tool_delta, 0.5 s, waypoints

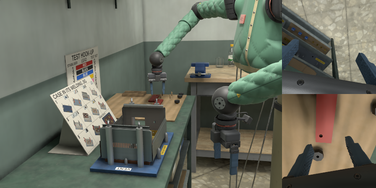R 85 485 1959, 1 100 -4, 100 0 7, 61. L 253 480 963, 0 100 0, 18 0 -98, 110. Base. Camera 583, -1 24 97, 100 4 0

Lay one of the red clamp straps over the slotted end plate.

R568510546501503537500 L500500500500500500500 B500500500
